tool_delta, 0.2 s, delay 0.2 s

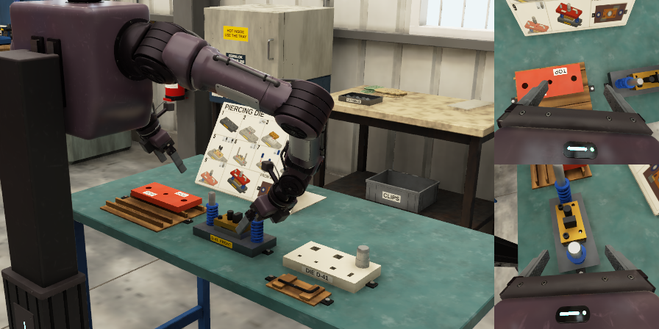R 29 650 1496, -42 77 48, 76 1 65, 110. L -220 555 1720, 41 86 29, 58 0 -82, 110. Base. Camera 724, 0 31 95, 100 0 0

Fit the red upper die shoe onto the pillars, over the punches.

R528500467 L498476507494499511500 B500500500
